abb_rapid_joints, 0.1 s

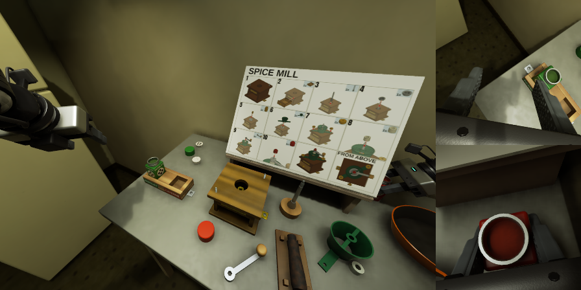R joints 74 57 -87 27 -44 88 -107, 499 -491 867, 21 62 -75, 94 -33 -1, 46. L joints 80 85 -56 134 -109 94 66, 397 362 1065, 57 23 -79, 37 -93 0, 61. Torso joints 380. Base. Camera 127 8 1270, 81 7 -58, 9 -100 0
T_ROB_R: MoveAbsJ [73.8,57.0,-86.8,27.3,-44.4,88.1,-106.5], vmax, fine, tool0;
T_ROB_R: g_MoveTo 46.2;
T_ROB_L: MoveAbsJ [80.5,84.7,-56.4,134.1,-109.3,94.2,66.4], vmax, fine, tool0;
T_ROB_L: g_MoveTo 61.2;
Set_torso [380.4];
Set_base [0.0,0.0,0.0];

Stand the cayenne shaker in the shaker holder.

T_ROB_R: MoveAbsJ [74.5,58.0,-86.9,29.0,-44.7,88.0,-105.5], vmax, fine, tool0;
T_ROB_R: g_MoveTo 40.2;
T_ROB_L: MoveAbsJ [80.5,84.8,-56.4,134.1,-109.3,94.2,66.4], vmax, fine, tool0;
Set_base [0.1,-0.1,0.0];
